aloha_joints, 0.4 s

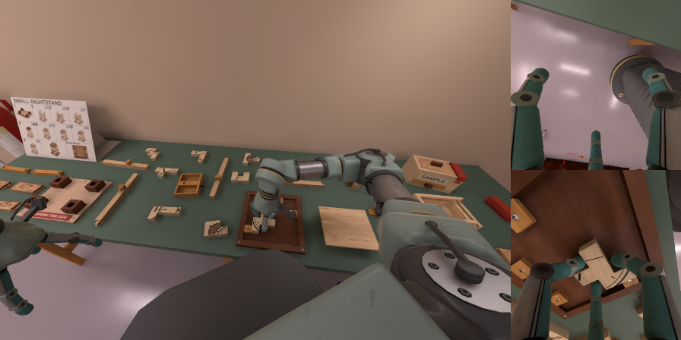R joints 64 47 -82 123 -143 105 131, 389 -192 29, -1 5 -100, -1 100 5, 45, tips 0 -27 146, 30 17 147, -26 15 147. L joints 105 68 -106 120 -118 103 -57, 403 349 171, 0 0 -100, 25 -97 0, 142, tips 0 82 147, 71 -41 147, -71 -41 147. Torso joints 347. Base. Camera 101 -31 606, 66 -28 -70, -39 -92 0
[1.840, 1.189, -1.846, 2.092, -2.068, 1.804, -0.995, 1.00, 0.000, 0.082, 0.147, 0.071, -0.041, 0.147, -0.071, -0.041, 0.147, 1.124, 0.828, -1.439, 2.146, -2.491, 1.829, 2.280, 0.31, 0.000, -0.027, 0.146, 0.030, 0.017, 0.147, -0.026, 0.015, 0.147, 0.347, 0.000, 0.000, 0.000]

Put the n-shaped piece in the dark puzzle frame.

[1.840, 1.189, -1.846, 2.092, -2.068, 1.804, -0.995, 1.00, 0.000, 0.082, 0.147, 0.071, -0.041, 0.147, -0.071, -0.041, 0.147, 1.171, 0.840, -1.421, 2.168, -2.454, 1.869, 2.267, 0.31, 0.000, -0.026, 0.146, 0.029, 0.017, 0.147, -0.026, 0.015, 0.147, 0.347, 0.000, 0.000, 0.000]
